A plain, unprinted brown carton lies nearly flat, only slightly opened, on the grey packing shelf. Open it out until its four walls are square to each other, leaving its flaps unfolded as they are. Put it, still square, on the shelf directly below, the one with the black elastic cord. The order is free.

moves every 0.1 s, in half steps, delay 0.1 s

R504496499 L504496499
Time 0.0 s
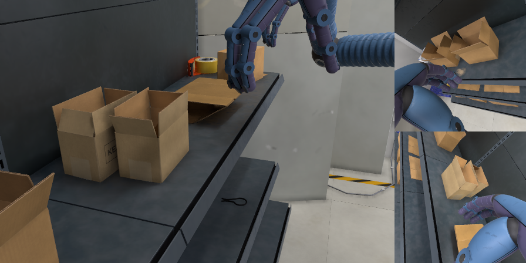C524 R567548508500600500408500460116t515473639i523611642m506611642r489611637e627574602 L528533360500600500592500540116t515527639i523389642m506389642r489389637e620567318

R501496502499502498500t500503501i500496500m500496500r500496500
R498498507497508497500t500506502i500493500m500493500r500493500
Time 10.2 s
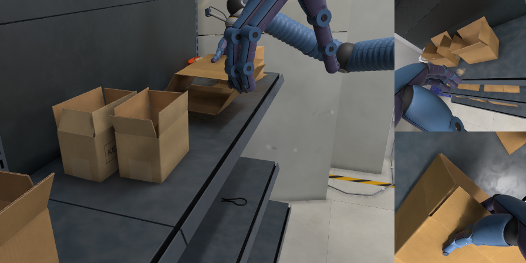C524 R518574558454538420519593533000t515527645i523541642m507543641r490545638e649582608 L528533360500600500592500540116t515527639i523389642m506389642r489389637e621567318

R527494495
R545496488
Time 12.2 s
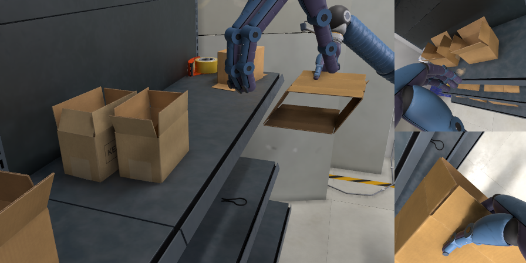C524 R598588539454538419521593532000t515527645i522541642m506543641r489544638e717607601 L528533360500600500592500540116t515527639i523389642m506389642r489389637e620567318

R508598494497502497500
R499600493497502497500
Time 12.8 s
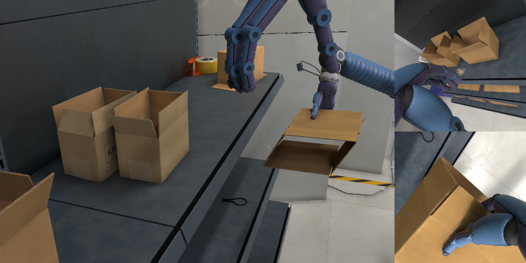C524 R597620536454537419525593528000t515527645i522541642m506543641r489544638e730618590 L528533360500600500592500540116t515527639i523389642m506389642r489389637e620567318

R486594478500508497500
R486596475499508496500
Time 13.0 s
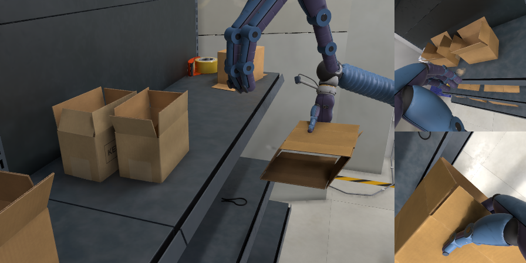C524 R595634533452537421527592527000t515527645i522541642m506543641r489544638e731624585 L528533360500600500592500540116t515527639i523389642m506389642r489389637e620567319

R485596473499508496500i494481488
R482594473499508496500
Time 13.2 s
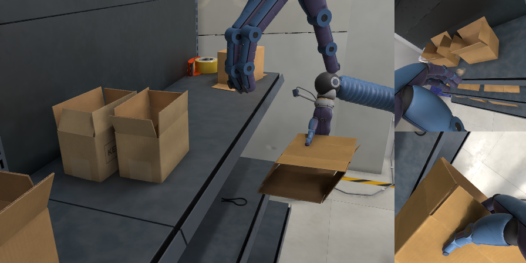C524 R593644530450538422530592525000t515527645i522541642m506543641r489544638e731628582 L528533360500600500592500540116t515527639i523389642m506389642r489389637e620567318

R484594475499508496500
R478592477499508496500
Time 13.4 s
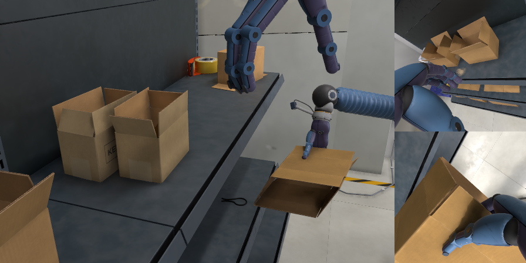C524 R591652528449538422531592524000t515527645i522541642m506543641r489544638e731630581 L528533360500600500592500540116t515527639i523389642m506389642r489389637e620567318

R473588481497508497500
R462582490497508497500
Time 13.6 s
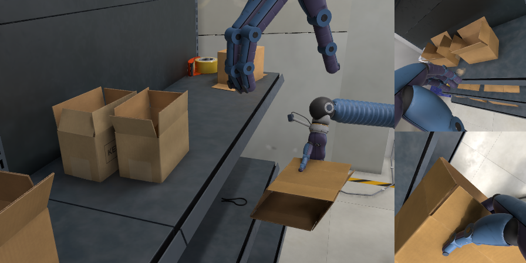C524 R587665526447537424534592522000t515527645i522541642m506543641r489544638e729635576 L528533360500600500592500540116t515527639i523389642m506389642r489389637e620567319

R449574499499508496500
R434560509498506494500
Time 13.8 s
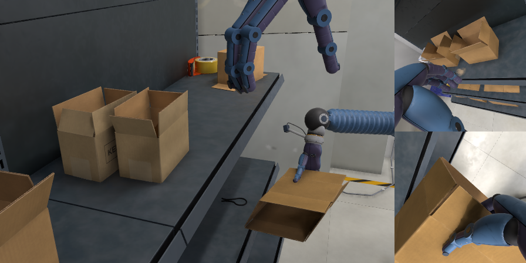C524 R582674525446537425535591520000t515527645i522541642m506543641r489544638e724639575 L528533360500600500592500540116t515527639i523389642m506389642r489389637e620567319

R425548520498504494500
R417534526498502494500
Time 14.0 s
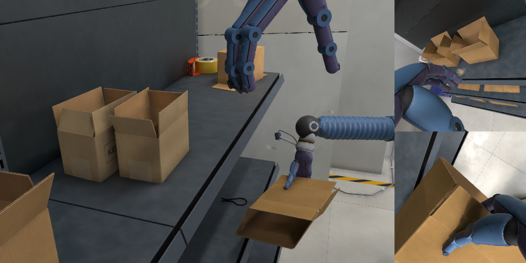C524 R574680527446538425538591518000t515527645i522541642m506543641r489544638e716642575 L528533360500600500592500540116t515527639i523389642m506389642r489389637e620567319

R411522531498502494500
R408510537499502496500
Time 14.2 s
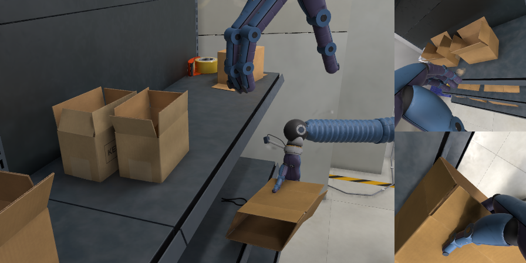C524 R567682530446538425539590517000t515527645i522541642m506543641r489544638e711643575 L528533360500600500592500540116t515527639i523389642m506389642r489389637e620567319

R406502538497502497500
R405496539497502497500
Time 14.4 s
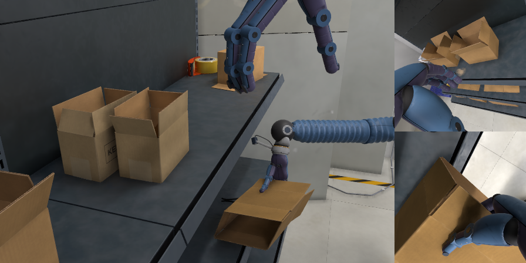C524 R554684535446538424541590516000t515527645i522541642m506543641r489544638e696643577 L528533360500600500592500540116t515527639i523389642m506389642r489389637e620567318

R405496539497500497500
R405496539499500496500
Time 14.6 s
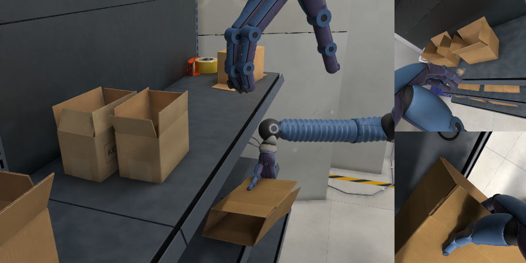C524 R544684539447538424542589515000t515527645i522541642m506543641r489544638e685643578 L528533360500600500592500540116t515527639i523389642m506389642r489389637e620567318

R405496539498502494500
R407496539
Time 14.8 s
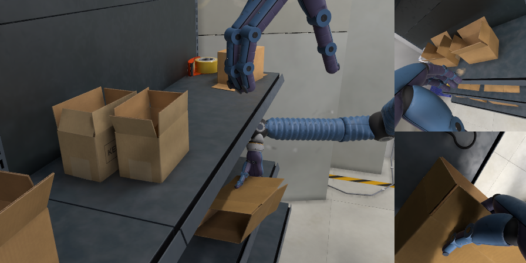C524 R533684543448538424544589514000t515526645i522541642m506543641r489544638e674642579 L528533360500600500592500540116t515527639i523389642m506389642r489389637e620567318

R412498538497500497500
R419498535496500495500
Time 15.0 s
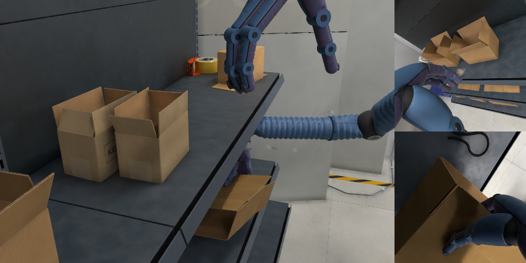C524 R526684546448538423545588513000t515526645i522541642m506543641r489544638e669641579 L528533360500600500592500540116t515527639i523389642m506389642r489389637e620567318

R429498531498502494500
R444498524498502494500
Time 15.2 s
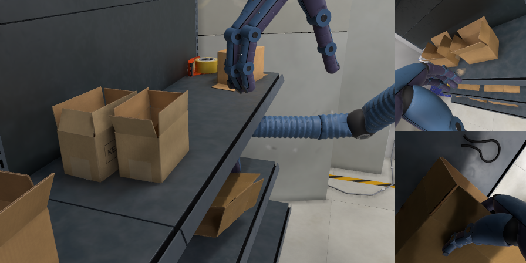C524 R515685551449538422548587511000t515527645i522541642m506543641r489544638e654638578 L528533360500600500592500540116t515527639i523389642m506389642r489389637e620567318

R460498518497502497500
R476498512497500497500
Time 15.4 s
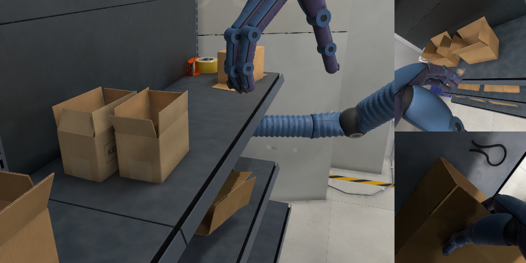C524 R511685553450537422549587510000t515526645i522541642m506543641r489544638e649637577 L528533360500600500592500540116t515527639i523389642m506389642r489389637e620567318

R487498506
R494496502
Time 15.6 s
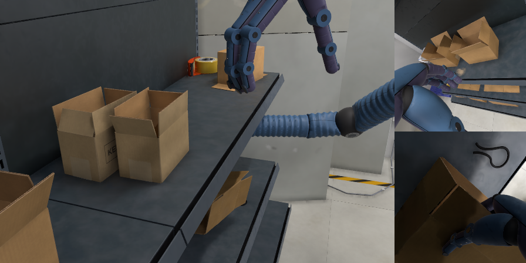C524 R509685554450537422550586510000t515526645i522540642m506543641r489544638e646636576 L528533360500600500592500540116t515527639i523389642m506389642r489389637e621567318

hold
R501494502500502500500
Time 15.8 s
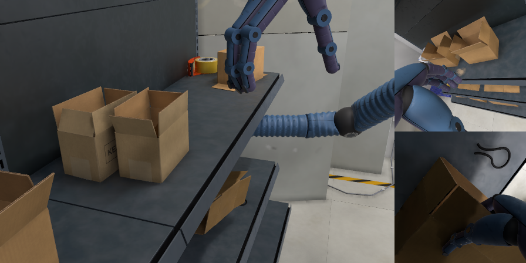C524 R509685554450537422550586510000t515527645i522541642m506543641r489544638e646636576 L528533360500600500592500540116t515527639i523389642m506389642r489389637e621567318

R502494499
hold
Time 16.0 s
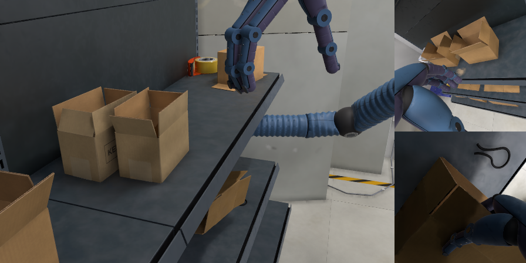C524 R509685554450538422550586509000t515527645i522541642m506543641r489544638e646636576 L528533360500600500592500540116t515527639i523389642m506389642r489389637e621567318

R502496499
R503502500i493480487
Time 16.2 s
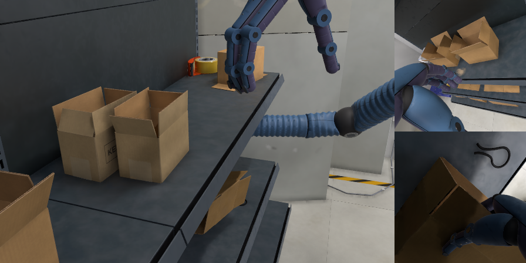C524 R509685554450538422550586509000t515527645i522541642m506543641r489544638e646636576 L528533360500600500592500540116t515527639i523389642m506389642r489389637e621567318

R503510500
R500518500501500502500
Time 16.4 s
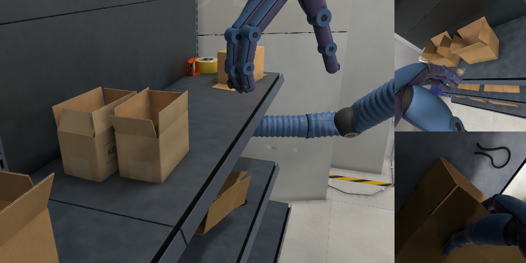C524 R509687554450538422550586509000t515526645i523540642m506543641r489544638e646636576 L528533360500600500592500540116t515527639i523389642m506389642r489389637e621567318

R495520504503500503500
R486516512508500509500
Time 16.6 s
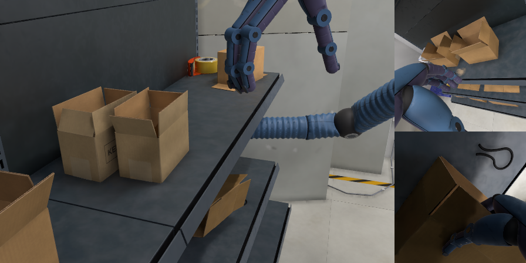C524 R508690554450538422549586510000t515526645i523540642m506543641r489544638e646637575 L528533360500600500592500540116t515527639i523389642m506389642r489389637e621567318

R474510519513500518500
R470508523518500524500
